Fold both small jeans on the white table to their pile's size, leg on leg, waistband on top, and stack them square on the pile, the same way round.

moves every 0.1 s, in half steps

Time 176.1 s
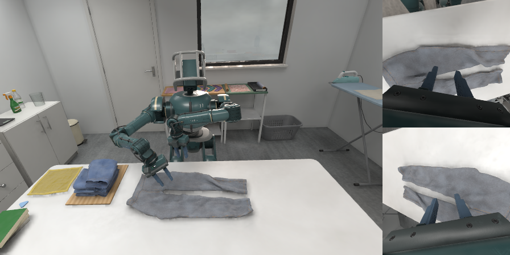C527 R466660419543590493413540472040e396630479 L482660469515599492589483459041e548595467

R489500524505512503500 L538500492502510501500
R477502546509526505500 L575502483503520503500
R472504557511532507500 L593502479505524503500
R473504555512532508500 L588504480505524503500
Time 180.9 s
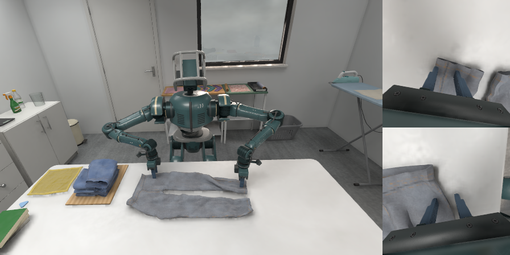C527 R437700477500600500502500600040e371636511 L564699453500600500484500401038e619621499

R501500498
R499500496500500500495 L500502500500500500495
R500500494 L500500500500500500495
R502502494500500500495 L499500502500500500495
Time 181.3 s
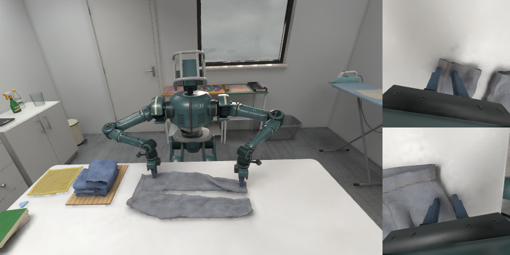C527 R437700476500600500502500600027e371636511 L564699453500600500484500401026e619621499

R502502494 L500502500500500500495
R499500496500500500495 L500502500500500500495
R499500496 L500502500500500500495
R499502496500500500495 L500502500500500500495
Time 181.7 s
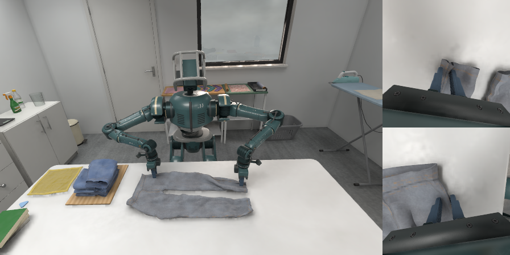C527 R437700475500600500502500600017e371636511 L564699453500600500484500401016e619621499

R502502494 L502502501500500500495
R500500494500500500495 L502502501500500500495
R500500494 L500502500500500500496
R499502496500500500497 L500502500500500500497
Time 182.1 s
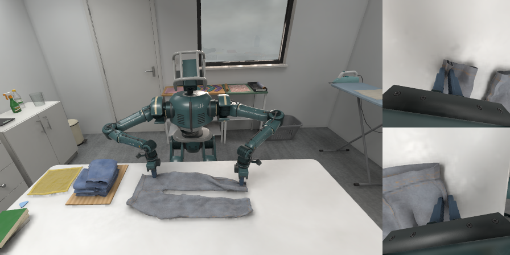C527 R437700474500600500502500600010e371637510 L564699453500600500484500401009e619621499

R499502496
R499502496500500500497 L500502500500500500497
R501500496
R501502498500500500497
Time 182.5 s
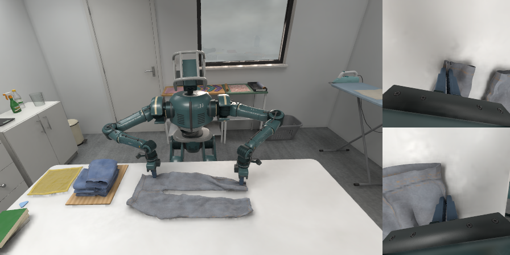C527 R438700473500600500502500600003e372637510 L564699453500600499484499401005e619621499

hold
L501504502502500499497
hold
R498502499502500501500 L500504500
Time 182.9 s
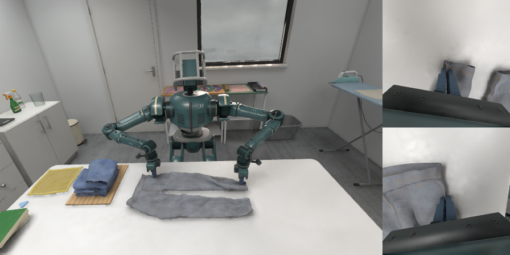C527 R438700473500600499502501600003e372637510 L564699453500600500484500401004e619621499

R498502499502500501505 L500504500500498500505
hold
L502504501500500500500
hold
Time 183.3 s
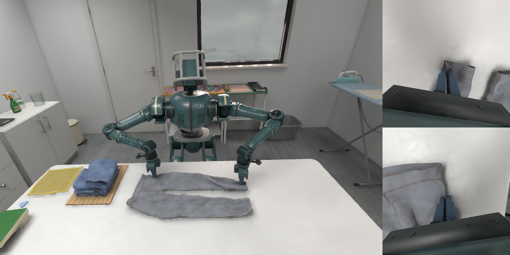C527 R437700473500600500502500600003e372637510 L564699453500600500484500401005e619621499

hold
R500486500 L502490501
R499472498 L502474501500498500500
R500462494500502500500 L502464499
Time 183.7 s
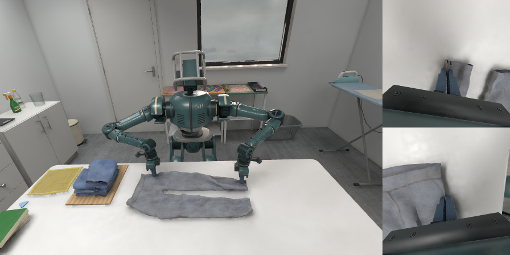C527 R437696473500600500502500600003e372636509 L564696453500600500485500401005e619620500

R499460489e500480492 L501460498500498500500
R499462487 L501462498
R497464487 L501462496500498500500
R498462483504502501500 L502460494502498501500
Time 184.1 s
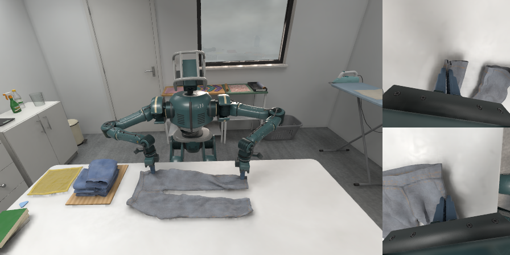C527 R437687469500600501503499600003e372632507 L564687452500600500487500401005e620617501

R497460479508502500500 L500460492504498499500
R497462472510502501500 L498460485504498499500
R496464468510502501500 L497460481504498499500e490482485
R497466464508502500500 L500462477504498499500e486480482
